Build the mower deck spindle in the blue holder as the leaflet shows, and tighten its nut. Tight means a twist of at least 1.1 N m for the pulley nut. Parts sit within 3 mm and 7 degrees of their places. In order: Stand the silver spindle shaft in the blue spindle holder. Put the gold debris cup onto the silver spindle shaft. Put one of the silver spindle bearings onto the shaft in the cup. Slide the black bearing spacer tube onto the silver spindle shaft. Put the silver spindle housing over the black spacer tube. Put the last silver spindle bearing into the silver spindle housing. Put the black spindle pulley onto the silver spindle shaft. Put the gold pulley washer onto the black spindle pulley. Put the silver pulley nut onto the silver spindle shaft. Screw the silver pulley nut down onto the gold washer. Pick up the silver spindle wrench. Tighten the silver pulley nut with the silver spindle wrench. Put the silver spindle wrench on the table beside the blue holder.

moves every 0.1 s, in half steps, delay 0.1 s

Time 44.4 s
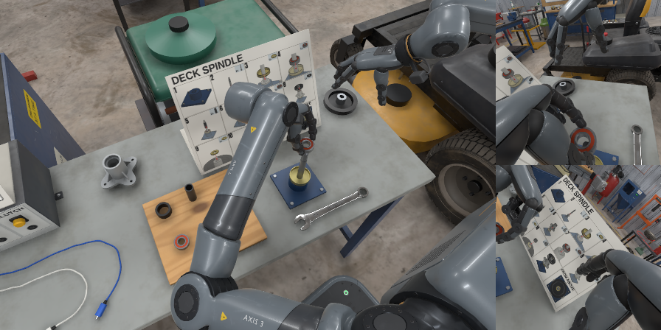C559 R569639392500600500417500556096t517487622i529606623m506607625r482607621e678594371 L533647361538589475454495411021t516482623i525433625m506455563r486457556e483636272

L505506498500500504500
L510512498500500509500
L507516499
L503518499
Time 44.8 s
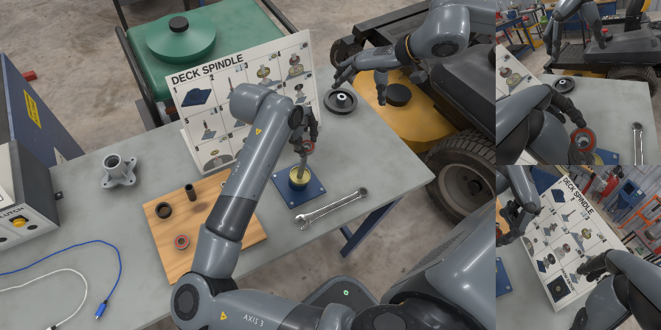C559 R569639392500600500417500556096t517487622i529606623m506607625r482607621e678594371 L535649361535590475455493411021t516482623i525433625m506455563r486457556e483636272

L499524497
L498530499
L500536500
L501542498
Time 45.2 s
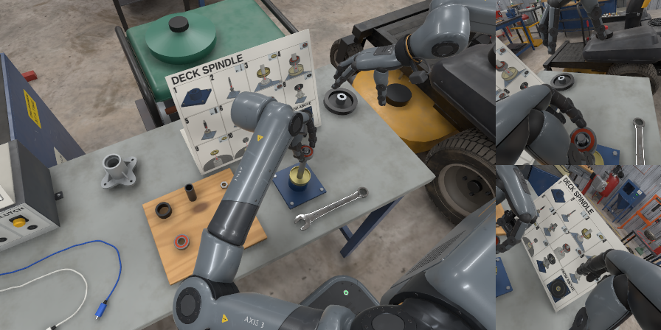C559 R569639392500600500417500556096t517487622i529606623m506607625r482607621e678594371 L534655361535590475455493411021t516482623i525433625m506455563r486457556e483638270

L501550498
L500554500
L501558498
L501558498
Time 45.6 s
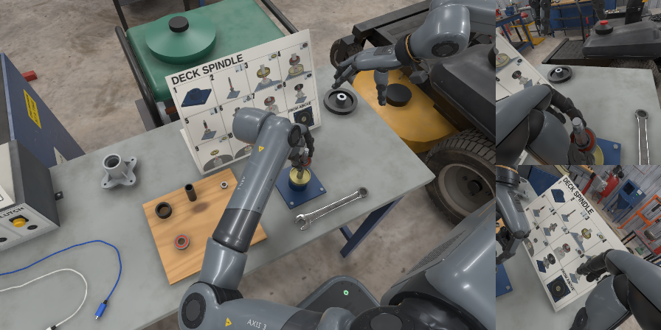C559 R569639392500600500417500556096t517487622i529606623m506607625r482607621e678594371 L535666361535590475455493411021t516482623i525433625m506455563r486457556e485641268

L499556497
L501552498t505479495
L501542498
L501528498
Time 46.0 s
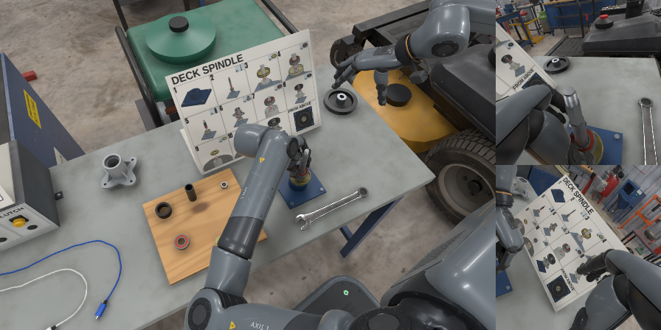C559 R569639392500600500417500556096t517487622i529606623m506607625r482607621e678594371 L535678361535590475455493411021t517482623i525433625m506455563r486457556e487645266

hold
L501504498
hold
hold
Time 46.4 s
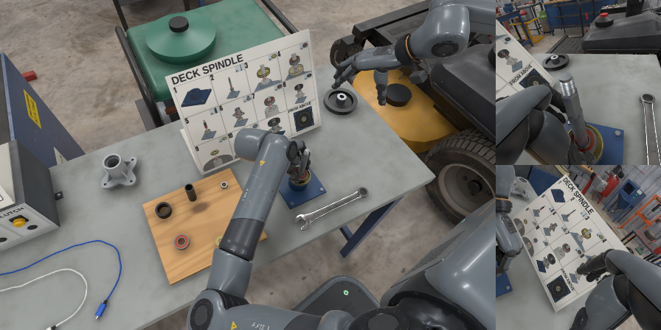C559 R569639392500600500417500556096t517487622i529606623m506607625r482607621e678594371 L534681361535590475455493411021t517482623i525433625m506455563r486457556e488647266

Lt504484497i499516495
Lt501495500i499505499
Lt500501500i500499500
Lt500501500i500499500
Lt500502500i500499500
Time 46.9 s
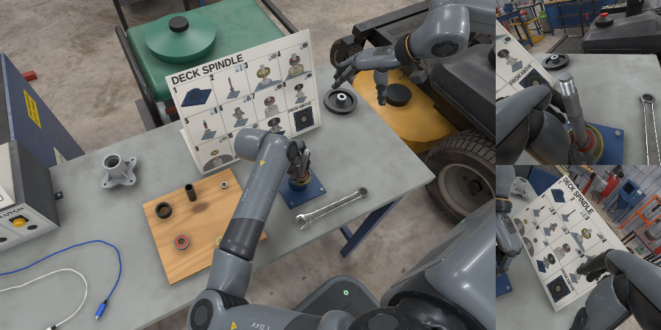C559 R569639392500600500417500556096t517487622i529606623m506607625r482607621e678594371 L534681361535590475455493411022t516483624i525432625m506455563r486457556e488647266

Lt500503500i500496500m500500501r500501501
Lt500507500i501489500m500501506r500501505
Li501488500m500500507r500503506
L500500500t500503500i501488500m500500506r500502507
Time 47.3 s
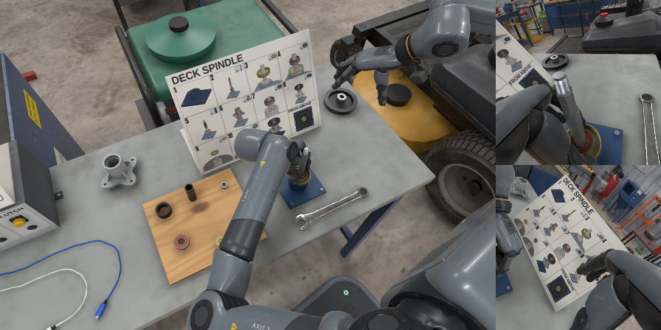C559 R569639392500600500417500556096t517487622i529606623m506607625r482607621e678594371 L535681361535590475455493411027t516486624i526428625m506456565r487458558e488647265

Li501488500m500500506r500501505
Li500497500r500500504
Li500502500m500500503
L495498502
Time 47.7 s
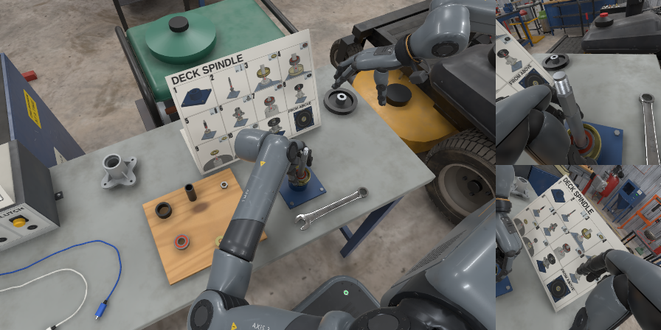C559 R569639392500600500417500556096t517487622i529606623m506607625r482607621e678594371 L535681361535590475455493411036t516489623i527416625m506456573r487460565e488647265

L474492512
L448484522
L423482517500496500500
L407486504500492500500
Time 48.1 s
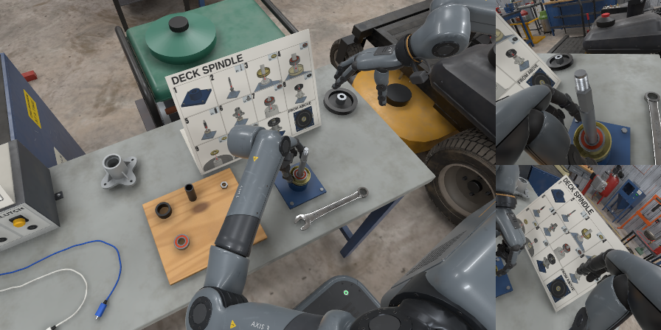C559 R569639392500600500417500556096t517487622i529606623m506607625r482607621e678594371 L529679363535590475455493411035t516489623i527419625m506456575r487460566e487645267

L396488490498488499500
L392490480498486499500
L392490475500486500500
L392492475500486500500
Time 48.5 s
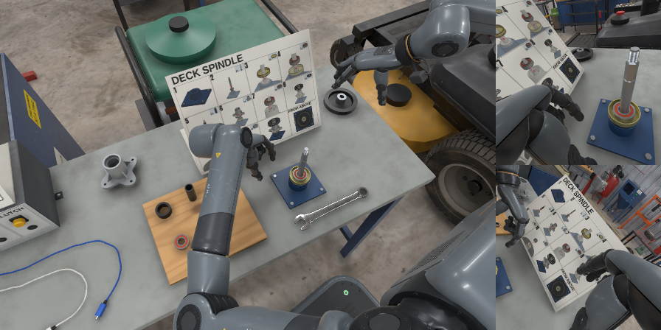C559 R569639392500600500417500556096t517487622i529606623m506607625r482607621e678594371 L507676362537590478462493408035t516489623i527419625m506456575r487460566e483641263

L391492477499486497500
L391492477499486497500
L391490477500486500500
L392490475500486500500
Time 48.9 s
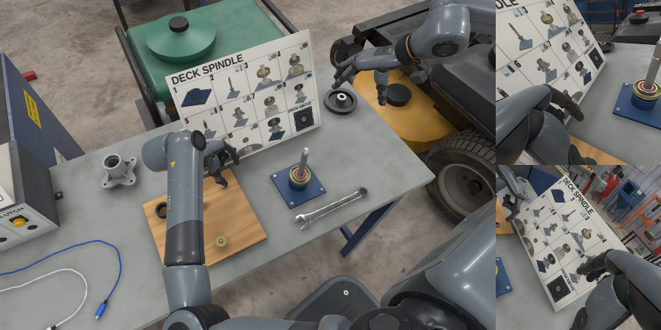C559 R569639392500600500417500556096t517487622i529606623m506607625r482607621e678594371 L480674357541590483474493404035t516489623i527419625m506456575r487460566e479636258

L394492476500486500500
L402492478498486499500
L422492483497488501500
L443496488499492502500
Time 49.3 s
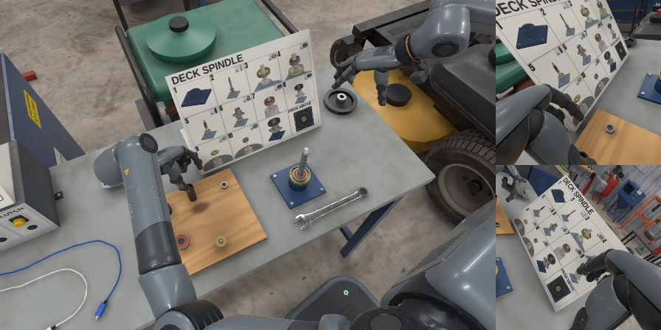C559 R569639392500600500417500556096t517487622i529606623m506607625r482607621e678594371 L460673352543589487483494402035t516489623i527419625m506456575r487460566e478632259

L469498494
hold
hold
hold
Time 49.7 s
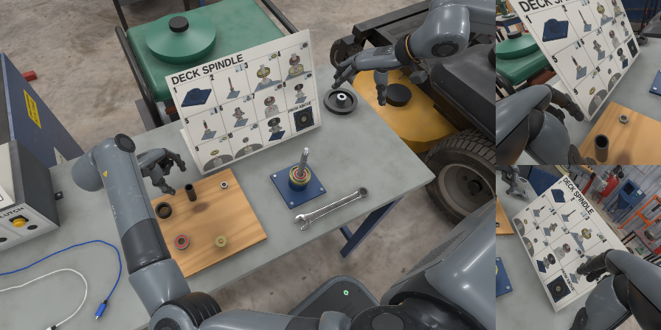C559 R569639392500600500417500556096t517487622i529606623m506607625r482607621e678594371 L452672351543589488486493401035t516489623i527419625m506456575r487460566e477630261

L516512494t501498500i500503500
L529526490t500496500i499505500
L531528490t500496500e503514475
L523526493t500496500e503510484
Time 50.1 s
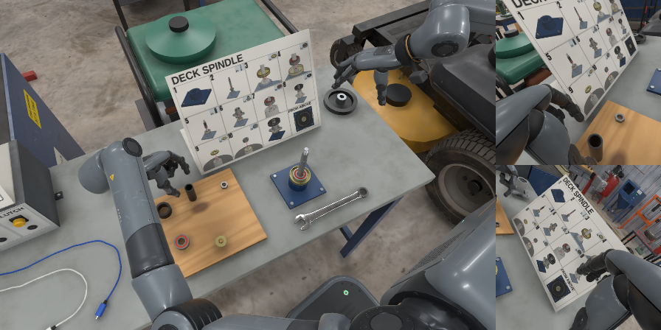C559 R569639392500600500417500556096t517487622i529606623m506607625r482607621e678594371 L456676349543589488486493401031t517487623i526422625m506456575r487460566e478633257

L513526495t501496500i500504500e503510493
L507524499t500499500i500501500e503508499
L502512501t500497500i500504500
L500504500t500501500i500498500
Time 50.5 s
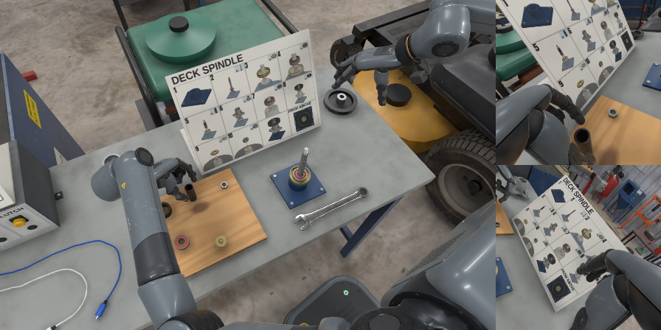C559 R569639392500600500417500556096t517487622i529606623m506607625r482607621e678594371 L459680349543589488487493401026t517483624i526426625m506456575r487460566e478634256

hold
Lt500501500
Lt500497500i500503500
Lt500495500i500505500
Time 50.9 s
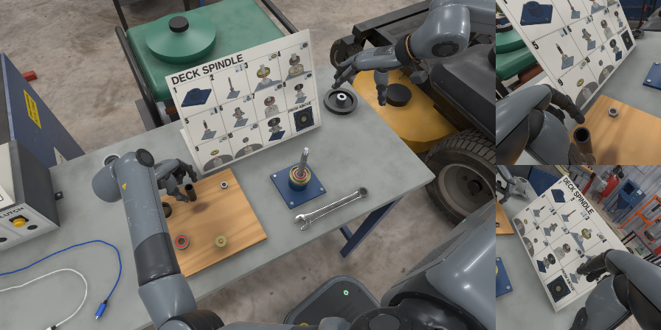C559 R569639392500600500417500556096t517487622i529606623m506607625r482607621e678594371 L459681349543589488487493401026t517483624i526425625m506456575r487460566e479634256

Lt500495500
Lt500496500i500504500
Lt500496500i500504500
Lt500496500i500504500
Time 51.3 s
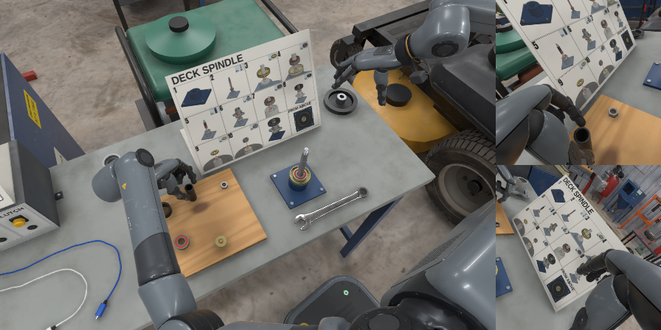C559 R569639392500600500417500556096t517487622i529606623m506607625r482607621e678594371 L459681349543589488487493401017t517478624i526431625m506456575r487460566e479634256

Lt500496500i500504500
Lt500496500i500504500
Lt500496500i500504500
Lt500496500i500504500
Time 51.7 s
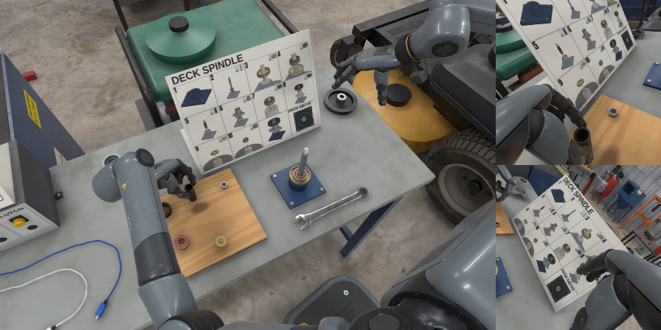C559 R569639392500600500417500556096t517487622i529606623m506607625r482607621e678594371 L459681349543589488487493401011t517473624i525435625m506456575r487460566e479634256

Lt500499500i500505500
Lt500497499i500503499
Lt501491497i500508497m500500498r500500498
Lt501484496i499513495m500500497r500500497
L500496500t502485496i499514495m500500497r500500497
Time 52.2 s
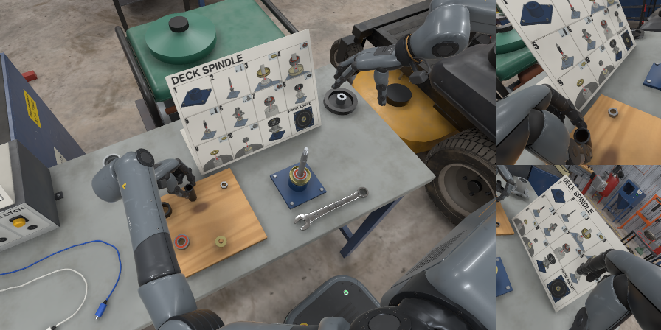C559 R569639392500600500417500556096t517487622i529606623m506607625r482607621e678594371 L459681349543589488487493401008t517472623i525437625m506456574r487460566e479634256

L500478500t502485496i499514495m500500497r500500497
L504460502500502500500t503486496m500500497r500500497
L522452504500504500500m500500497r500500497
L545452508500508500500t504486496m500500497r500500497
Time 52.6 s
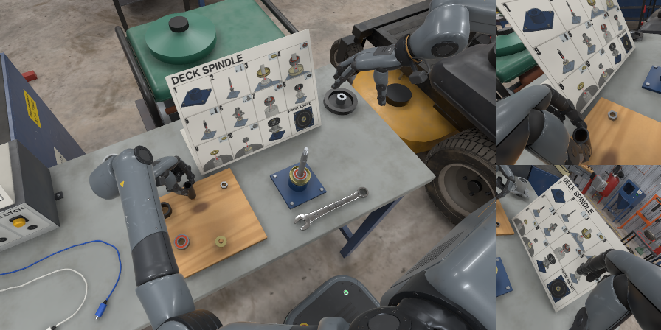C559 R569639392500600500417500556096t517487622i529606623m506607625r482607621e678594371 L459677349543589488486493401006t515470623i525438624m506456570r487460562e478633255

L566450511498512499500
L579446516501514498500m500500497r500499498
L585446516501516498500
L586446515500516500500
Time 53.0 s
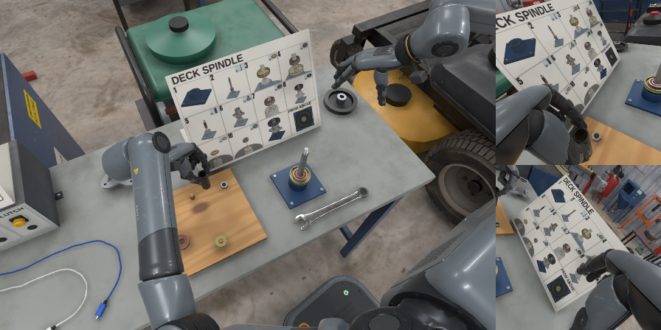C559 R569639392500600500417500556096t517487622i529606623m506607625r482607621e678594371 L472665351542589484478493403006t516470623i525438624m506456566r487459559e477632254

L586446515500514500500t504486496m500499498r500499499
L586446515499514497500
L585446516499516497500
L585446516500516500500e498486532
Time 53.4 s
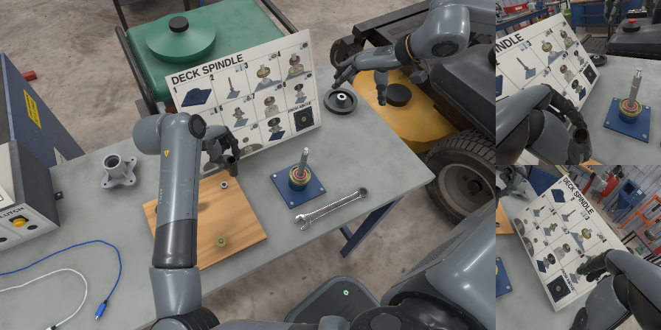C559 R569639392500600500417500556096t517487622i529606623m506607625r482607621e678594371 L491654354540589479467493406007t516470623i525438624m506455564r487458557e477631257

L585444516500516500500e499484535
L586444515501514498500e501486540
L586444515501514498500
L584450514500516500500
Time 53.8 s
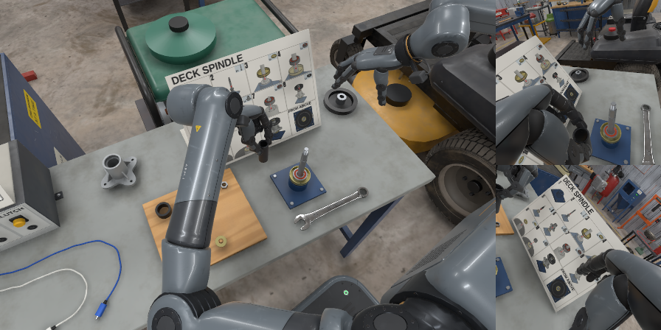C559 R569639392500600500417500556096t517487622i529606623m506607625r482607621e678594371 L510642357537589475456493411007t516470623i525438624m506455564r487458557e477628265

L577466515500514500500
L572484512501510498500
L562502510501508498500
L548510507500506500500
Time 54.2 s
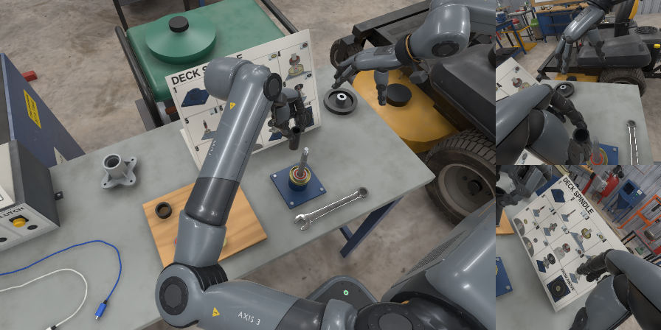C559 R569639392500600500417500556096t517487622i529606623m506607625r482607621e678594371 L527634360534589471447493416007t516470623i525438624m506455564r487458557e479626275

L527508504500504500500
hold
hold
hold
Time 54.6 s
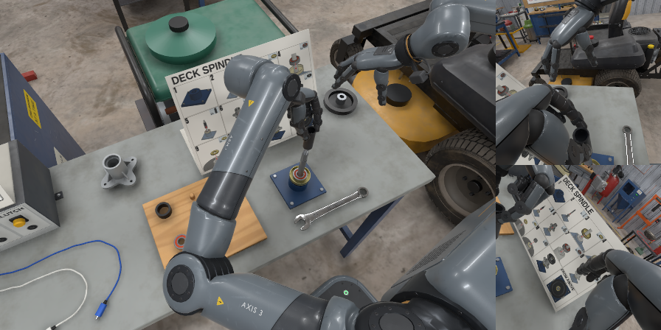C559 R569639392500600500417500556096t517487622i529606623m506607625r482607621e678594371 L534636361533589470444493417007t516470623i525438624m506455564r487458557e481627278

hold
L501506498501500503500
L502514496500500504500
L502518496
